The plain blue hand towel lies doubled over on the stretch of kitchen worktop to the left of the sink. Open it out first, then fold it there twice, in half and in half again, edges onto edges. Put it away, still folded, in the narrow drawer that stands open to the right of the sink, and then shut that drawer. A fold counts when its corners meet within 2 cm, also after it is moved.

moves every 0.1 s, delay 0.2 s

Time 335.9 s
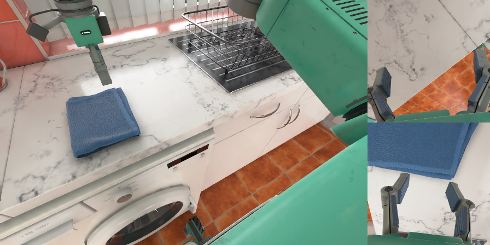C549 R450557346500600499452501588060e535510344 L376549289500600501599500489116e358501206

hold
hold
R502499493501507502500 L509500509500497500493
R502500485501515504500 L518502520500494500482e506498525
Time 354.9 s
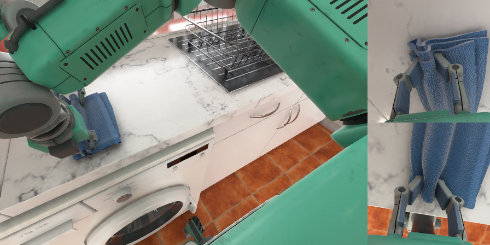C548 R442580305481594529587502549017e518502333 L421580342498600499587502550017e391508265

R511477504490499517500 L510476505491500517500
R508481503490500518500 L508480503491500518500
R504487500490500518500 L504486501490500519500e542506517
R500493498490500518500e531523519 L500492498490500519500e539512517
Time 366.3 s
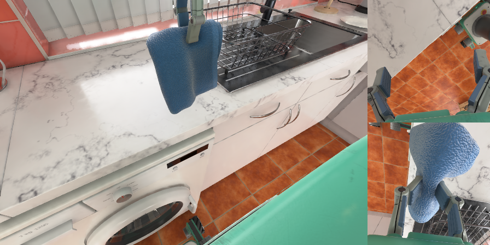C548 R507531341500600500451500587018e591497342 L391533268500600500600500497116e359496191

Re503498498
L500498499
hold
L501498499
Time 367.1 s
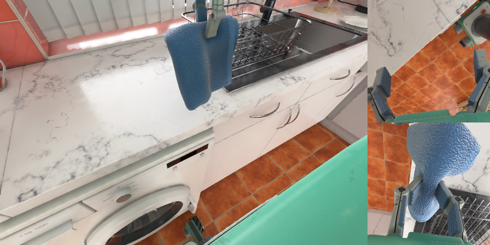C549 R512530343501600500451500587018e594496340 L391533268500600500600500498116e359496191

hold
hold
hold
hold
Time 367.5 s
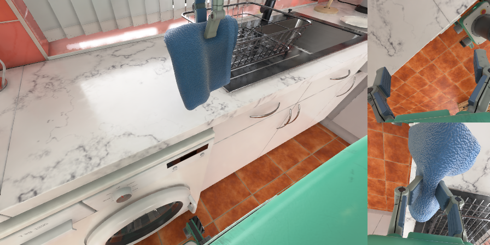C549 R512530343501600500451500587018e594496340 L391533268500600500600500498116e359496191

B500499500
B500496499
B499491498
B499486498
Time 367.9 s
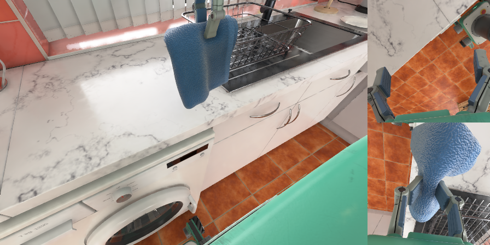C549 R512530343501600500451500587018e594496340 L391533268500600500600500498116e359496191

B498481497
B498476496
B497471495
B497467494
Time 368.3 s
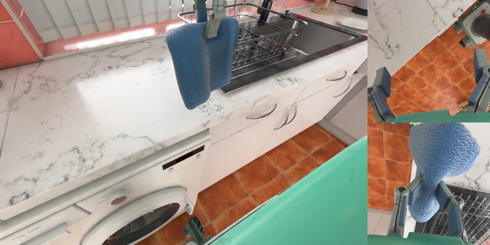C548 R513530343501600500451500587018e598496341 L392533268500600500600500498116e362495193

B496464494
B496460493
B496456492
B496452491
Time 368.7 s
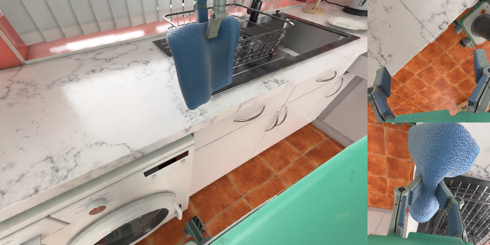C548 R513530343501600500451500587018e598496341 L392533268500600500600500498116e362495193

B495448491
B494444490
B494440490
B494438489
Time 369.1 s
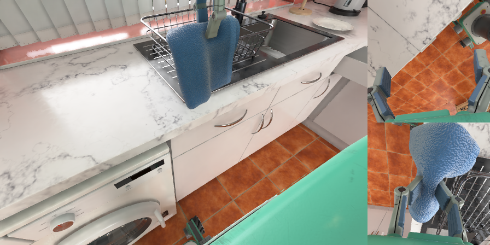C548 R513530343501600500451500587018e596496341 L392533268500600500600500498116e360495192

B494435489
B493433488
R501498499500501500500 B493430488
B493429487
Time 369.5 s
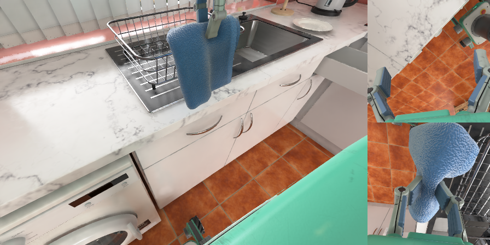C548 R513530343501600500451500587018e596496341 L392533268500600500600500498116e360495192

B493426487
B492425487
B492423486
B492422486
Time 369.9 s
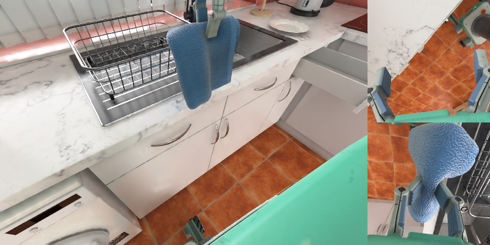C548 R512530343501600500451500587018e599496342 L391533268500600500600500498116e363496194

B492421486
B492420486
B492420486
B492420486
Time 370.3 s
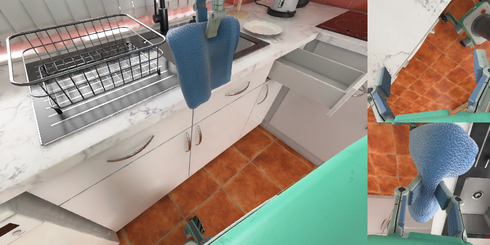C548 R512530343501600500451500587018e599496342 L391533268500600500600500498116e363496194

B492421486
B492422486
B492422486
B492424487
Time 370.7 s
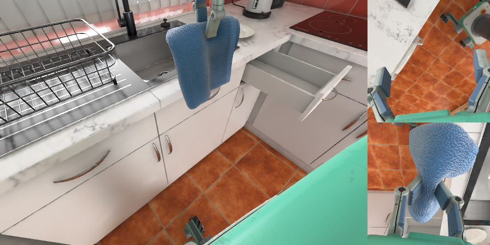C549 R512530343500600500451500587018e599496342 L391533268500600500600500498116e362496193

B493426487
B493427487
B493429487
B493431488
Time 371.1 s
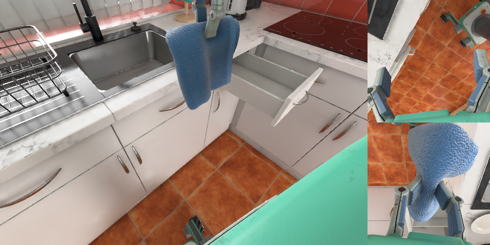C549 R512530343500600500451500587018e598496342 L391533268500600500600500498116e362496193

B494434489
B494436489
B494439489
B494442489
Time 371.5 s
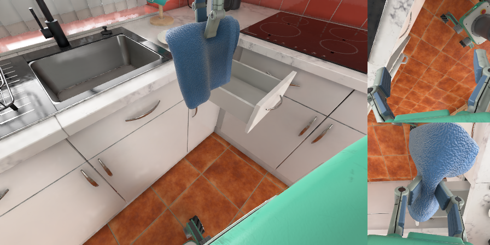C549 R512530343500600500451500587017e594496340 L391533268500600500600500498116e359496191

B494446490
B495450491
B496454492
B496457493
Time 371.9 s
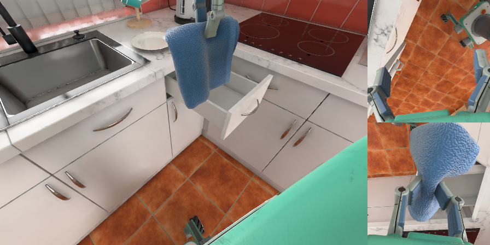C549 R512530343500600500451500587017e594496340 L391533268500600500600500498116e358496190

B496461493
B497466494
B497470495
B498474496
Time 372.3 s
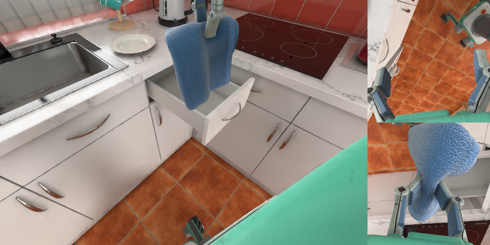C549 R512530343500600500451500587017e595496341 L391533267500600500600500498116e360496191

B498479496
B499484497
B499489498
B499493499
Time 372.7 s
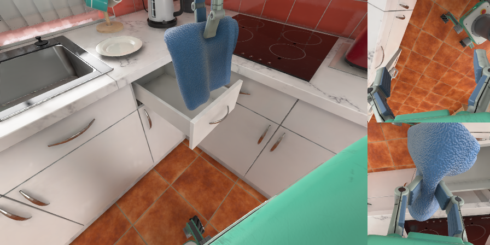C549 R512530342500600500451500587017e594495340 L391533267500600500600500498116e358496190

hold
hold
hold
hold
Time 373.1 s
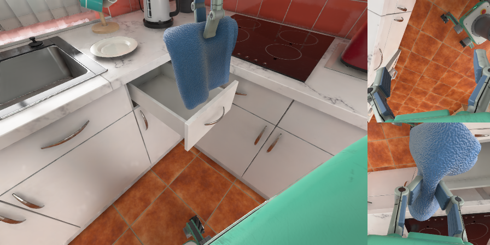C549 R511530342500600500451500587017e593495340 L390533267500600500600500498116e358496190

hold
hold
hold
hold
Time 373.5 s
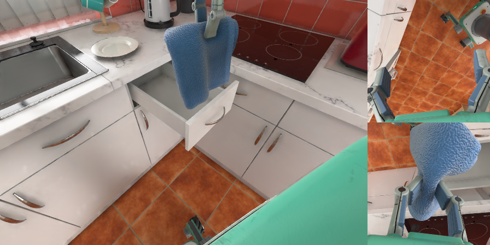C549 R512530343501600500451500587017e594496340 L391533268500600500600500498116e359496191

hold
hold
hold
hold
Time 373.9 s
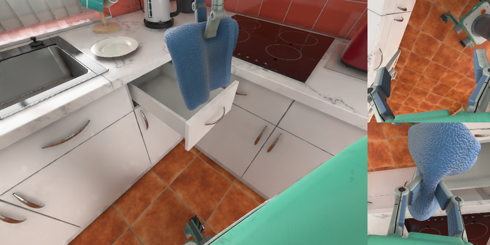C549 R512530343501600500451500587017e594496340 L391533268500600500600500498116e359496191

hold
hold
hold
hold
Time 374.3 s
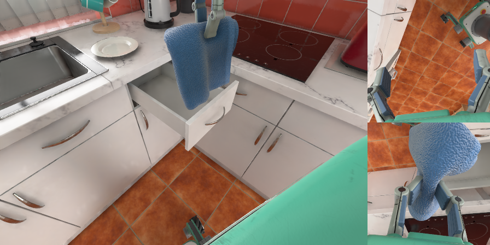C549 R512530343501600500451500587017e594496340 L391533268500600500600500498116e359496191

hold
hold
R501502509500498500500
R501505521500495500500
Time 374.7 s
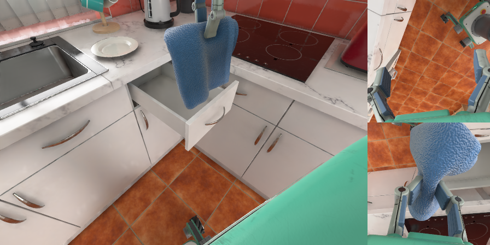C549 R512530343501600500451500587017e594496340 L391533268500600500600500498116e359496191

R500509534499493500500
R500511542500491500500
R500513545500490500500e491515510
R501513545500489500500
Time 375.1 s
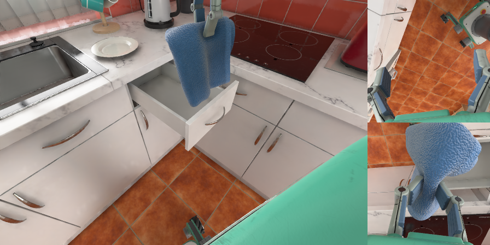C548 R512533353501600499445501583017e593499343 L391533268500600500600500498116e359496191

R501514545500489500500
R500515545501489500500
R499521540500489499500
R498529533499491498500e483517510
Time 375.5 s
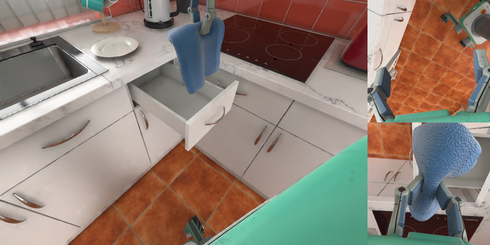C549 R511539369501600498434502575017e590503345 L391533268500600500600500498116e359496191

R496538523499494498500
R496543513498498497500
R496545506497499496500
R496546504497499496500e486521508
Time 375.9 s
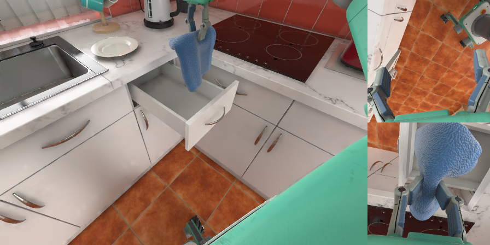C549 R510553384504600496426505567017e583510349 L391533267500600500600500498116e359496190

R496547503497499497500e487523508
R496547502498500498500e486523508
R495546504498500498500e485521506
R493545506498500498500e480522506
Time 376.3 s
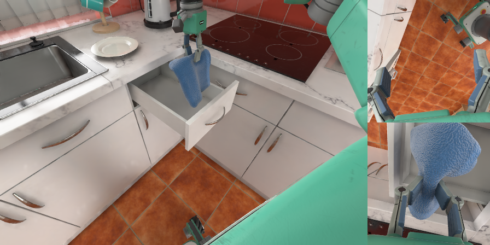C549 R508573386509599492426512566017e579519352 L391533267500600500600500498116e359496190

R487541512500500500500e475522506
R480536517502500502500
R474530522504499504500
R471526525505499505500
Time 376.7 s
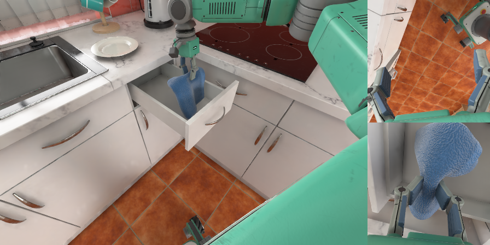C549 R504591390510599491427514567017e571527354 L391533267500600500600500498116e359496190

R470525526507500507500
R471526526509500509500e476522499
R472528525511500512500
R475530523512500513500
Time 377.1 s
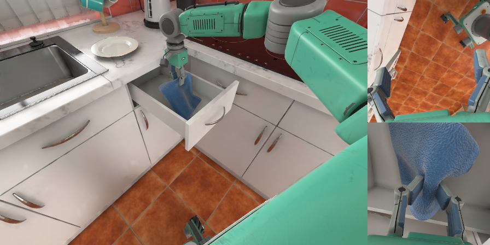C549 R493602399504600496426506567017e561532354 L391533267500600500600500498116e359496190

R485533514511500511500
R495535504508500508500
R504527497502500503500
R508517494497500497500
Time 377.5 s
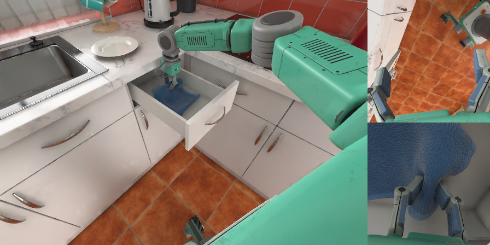C549 R484617408489599511427484566017e557542354 L391533267500600500600500498116e359496190

R508508494494500493500
R506505495493499492540
R504504496494499494540
R503504497496500496540
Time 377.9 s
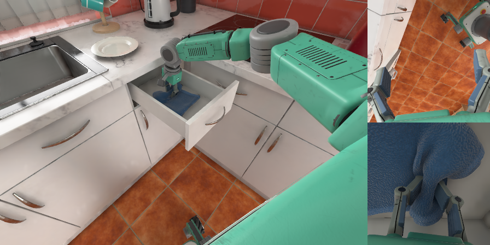C549 R485624407492599507426490567017e553544353 L391533267500600500600500498116e359496191

R503503497498500498540
R503503498499500499540
R502502498499500499526e495508498
hold
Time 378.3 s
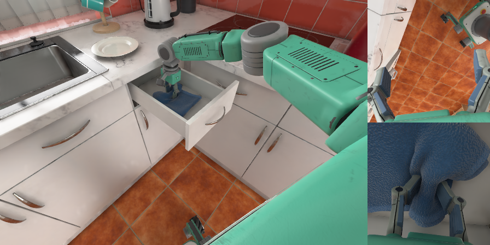C548 R486624406497600503425495566048e551545353 L391533267500600500600500498116e359496191

hold
hold
R501500499500500500497
hold
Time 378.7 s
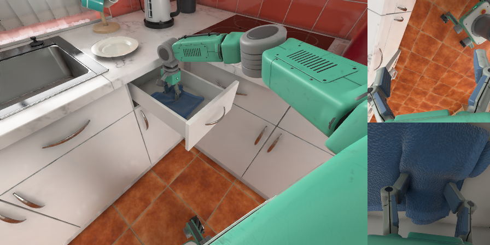C549 R486625406498600502425497566060e551547353 L391533267500600500600500498116e359496191

R502500499500500500508
R502500499500500501490
R501500499500500501505
hold
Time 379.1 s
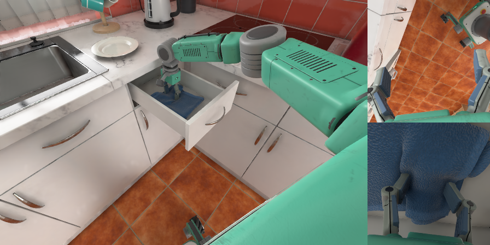C549 R486625406498600503425497566058e551546353 L391533267500600500600500498116e359496191

R502496499500500501503
R502487498501500502500
R505473496503501503513
R511460493504503504500
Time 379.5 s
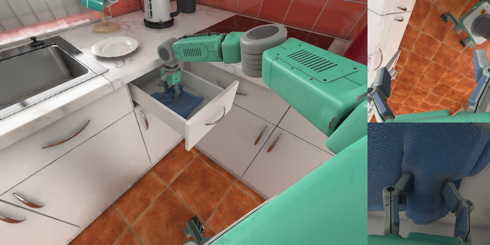C549 R486624406497600502425496566051e551546353 L391533267500600500600500498116e359496191

R518453490503506505500e540475504
R523453486501509504500
R526456485500511503500
R527456484499512502500
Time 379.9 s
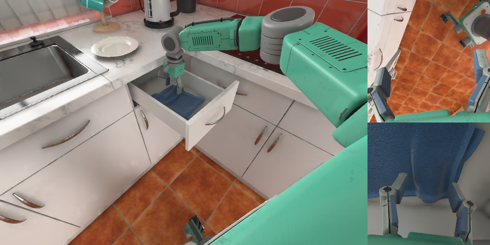C549 R490611404492599508429489569066e564537355 L391533267500600500600500498116e359496190

R526460485499511502500e533483495
R522467487499510501500
R515478491499507500500
R507489496499503500500
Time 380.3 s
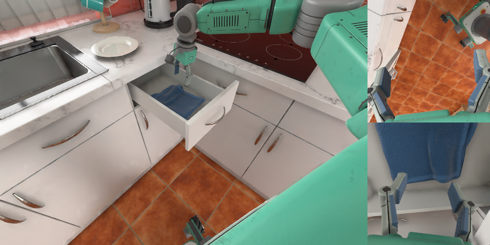C549 R501592397489599510442486580066e583526353 L391533267500600500600500498116e359496191

hold
hold
hold
R500510497499498499489
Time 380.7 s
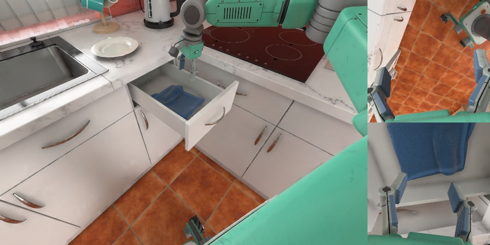C549 R503589396490599509446487583066e585525352 L391533267500600500600500498116e359496190

R500524494499496498471
R501539492498494496500e489518504
R501545492497492495461e486521504
R502550492496493495500e484524504
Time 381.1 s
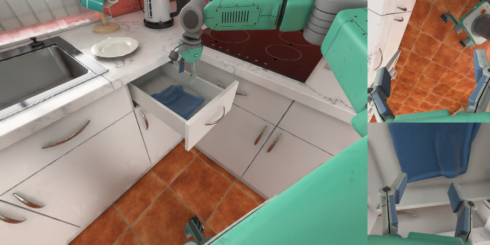C549 R503595394491599508442489581066e583528353 L391533267500600500600500498116e359496191

R501548493497496496460e485523503
R502541495497498497466e486521502
R502533497497499497500e486517501
R502523498e489513501
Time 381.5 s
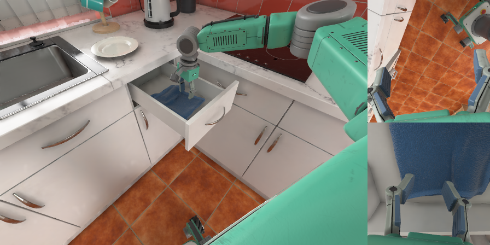C549 R503615392498600502436497576024e577537354 L391533267500600500600500498116e359496190

R501516498e494509500
R504509497e499506500
R506502495e503504500
R510500491
